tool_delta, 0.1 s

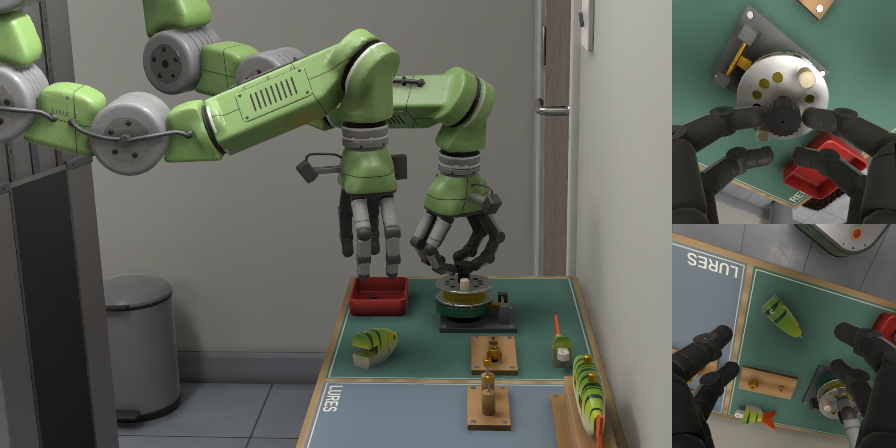R 27 433 1390, 0 100 0, -19 0 98, 86, tips 19 -51 146, 18 51 146, -18 51 147, -18 -51 147. L 156 502 1537, -3 100 6, -88 0 -47, 27, tips 19 21 131, 18 -22 131, -18 -16 130, -18 15 130. Base. Camera 1359, -1 27 96, 100 4 0

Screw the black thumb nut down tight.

R500500500500500500501t500500500i500500500m500500500r500500500 L500499500500500499501t500501500i500500500m500505500r500495500 B500500500
